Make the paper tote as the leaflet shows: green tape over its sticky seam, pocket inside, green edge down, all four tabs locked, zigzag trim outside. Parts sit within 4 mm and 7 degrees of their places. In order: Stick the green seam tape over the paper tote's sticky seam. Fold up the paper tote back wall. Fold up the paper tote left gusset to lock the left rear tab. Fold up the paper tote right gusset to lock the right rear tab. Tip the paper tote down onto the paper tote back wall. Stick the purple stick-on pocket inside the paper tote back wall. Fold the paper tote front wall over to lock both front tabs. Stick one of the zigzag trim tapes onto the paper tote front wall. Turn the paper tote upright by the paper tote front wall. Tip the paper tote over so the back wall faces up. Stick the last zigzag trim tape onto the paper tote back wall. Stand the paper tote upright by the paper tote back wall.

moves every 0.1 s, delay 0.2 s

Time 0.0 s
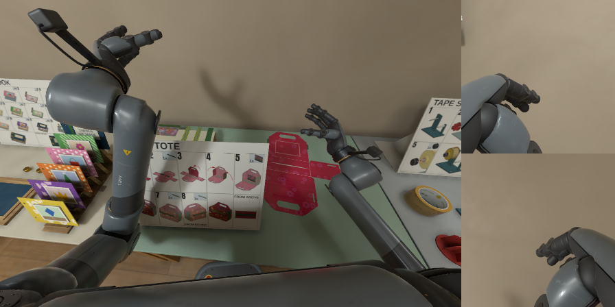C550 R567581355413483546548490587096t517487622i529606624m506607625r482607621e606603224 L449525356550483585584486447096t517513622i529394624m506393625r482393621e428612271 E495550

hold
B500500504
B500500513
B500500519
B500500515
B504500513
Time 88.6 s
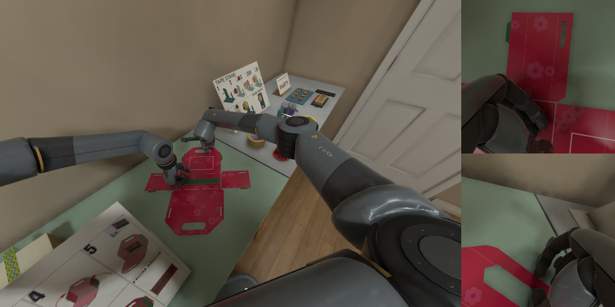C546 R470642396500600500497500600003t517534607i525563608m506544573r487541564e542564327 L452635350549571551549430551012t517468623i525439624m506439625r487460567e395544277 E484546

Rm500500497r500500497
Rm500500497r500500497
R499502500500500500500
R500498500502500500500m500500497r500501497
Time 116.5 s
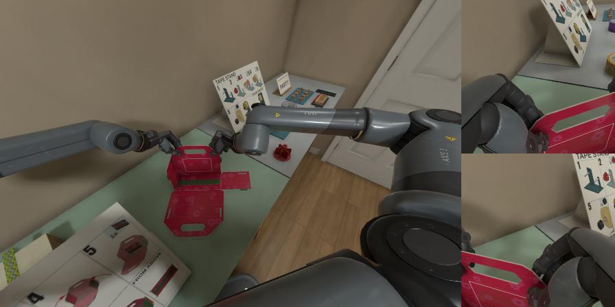C546 R484602353439579499498500600010t518538621i525565624m506565624r487542558e599550310 L452605353548588502505500400000t517459622i524446624m506445623r486458556e382541256 E484546

R520495499492511501500t500492501i500504500m500502501r500500504 L497500500500500498500
R516505498486519502500r500501503 L493500500500500495500
R515511497484522502500t500496500m500501500r500500502 L491500500500500494500
R517514496484522501500i500501500 L491500499500500494500
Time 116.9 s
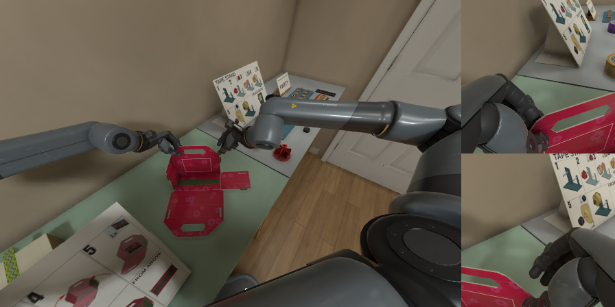C546 R493598353438578500510509599026t517526623i526569624m506569625r487540565e604544304 L451605353549587502505500400000t517459622i524446624m506445623r486458556e381542256 E484546

R519514496484522501500 L492499499500500494500
R519514496484523501500t500499500i500501500m500501500 L493499499500500494500
R519515496484523501500t500499500 L496500500501500496500
R518515496484522501500 L498500501
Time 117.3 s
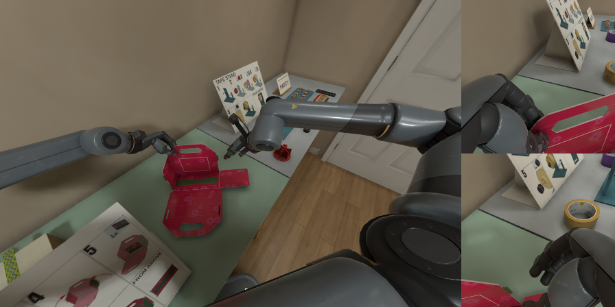C546 R501604351436576502542533585030t517524623i526570624m506570625r487540567e605545303 L447605353557582502505499400000t517459622i524445624m506445623r486458556e379546252 E484546

R519515496484522501500
R519514496484522502500t500499500i500501500m500501500
R519514496483522502500e501500499
R518514497484522501500t500499500
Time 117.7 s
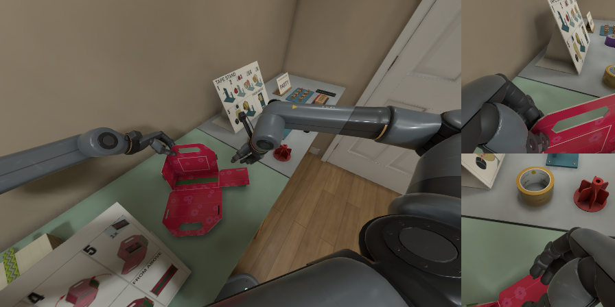C546 R509611349435576506565552555031t517523623i526571624m506571625r487540567e605547303 L447605353559581503505500400000t517459622i524445624m506446623r486458556e378548251 E484546

R518515496484522501500
R518515496484522501500t500499500i500501500
R519514497484522501500
R517513496485521502500
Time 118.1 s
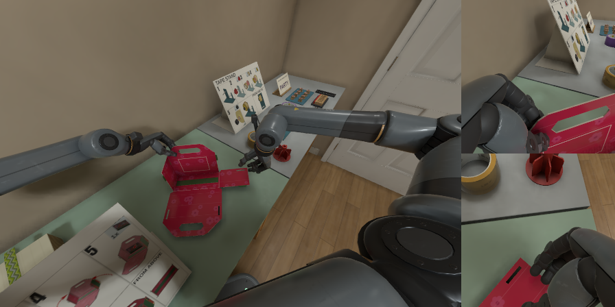C546 R517618348436576509576563516033t516522623i526572624m506572625r487540567e606548303 L447606353559581503505500400000t517459622i524445624m506445623r486458556e378549251 E484546

R510508497491513501500
R503503499
hold
R500500500500500500500
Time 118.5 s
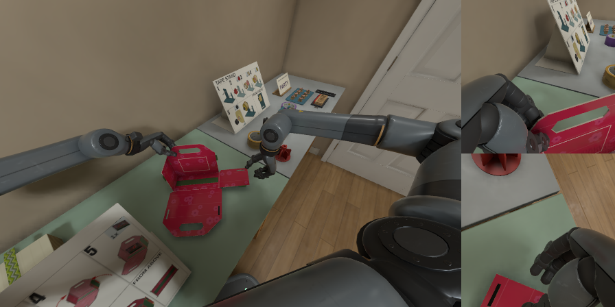C546 R523622347437577511575564486034t516522623i526573624m506572625r487540567e607550301 L447606353559581503505500400000t517459622i524445624m506445623r486458556e378549251 E484546

hold
hold
R500499499 L500500499
R500498498 L500499498
hold
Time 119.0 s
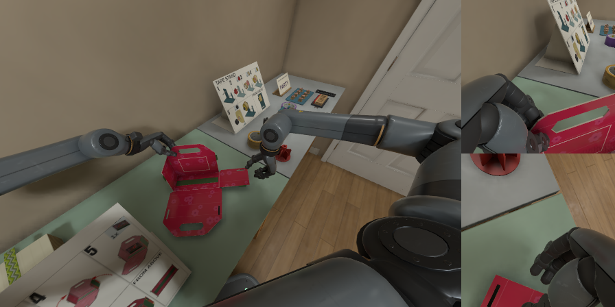C546 R523623347437577511575564486034t516522623i526573624m506572625r487540567e607550301 L447606353559581503505500400000t517459622i524445624m506445623r486458556e378549251 E484546

hold
hold
R497508500
R493516500
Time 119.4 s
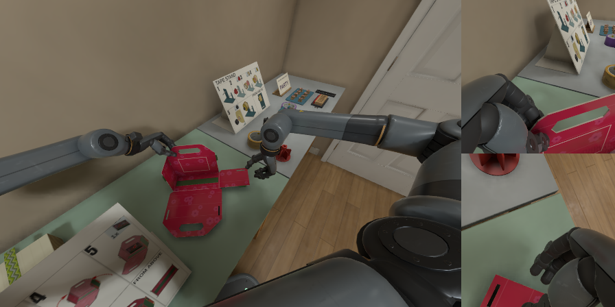C546 R523622346437577511575564486034t516522623i526573624m506572625r487540567e607550301 L447605352559581503505500400000t517459622i524445624m506445623r486458556e378549251 E484546

R492519500
R491518500
R487512500
R483505500
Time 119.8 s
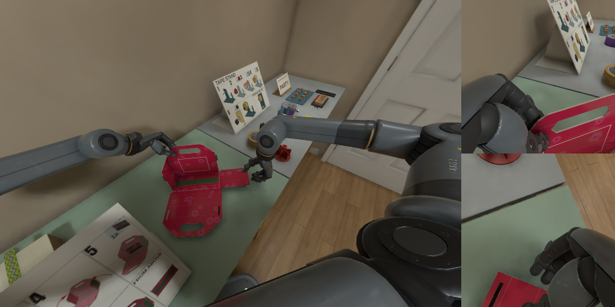C546 R520629346437577511575564486034t516522623i526573624m506572625r487540567e605553303 L447605352559581503505500400000t517459622i524445624m506445623r486458556e378549250 E484546

R480499501 L500500500
R480493501
R482482500
R484473499500499499500
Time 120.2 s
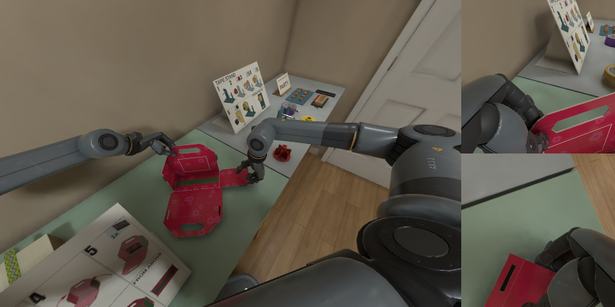C546 R513630347437577511575564486034t516522623i526573624m506572625r487540567e601557308 L447605352559581503505500400000t517459622i524445624m506445623r486458556e378549251 E484546

R482469499500499498500 L503500499500500501500
R478470500500500497500 L505500499500500503500
R474475500499500496500e473492519 L506501499500500504500
R470479500499500495500i500497500e469495520 L506502499501500504500
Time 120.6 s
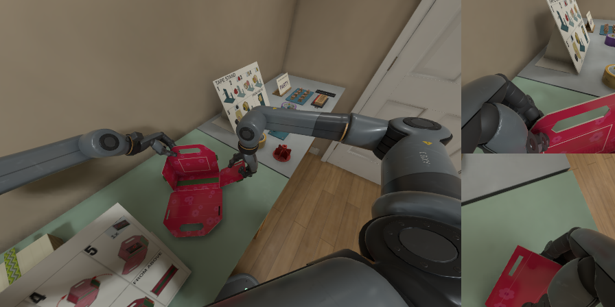C546 R505619347439578511577562486036t516522623i526574625m506576625r487540566e595556313 L447605353558582503505500400000t517459622i524446624m506445623r486458556e378548251 E484546

R470483500500500496500m500490498e467498518 L506502499501500504500
R473488499500499497500i499491499m500486497 L506501498500500504500
R481493499i500495499m500489497 L504501499
R487496500500500499500i500499500 L501500500500500501500
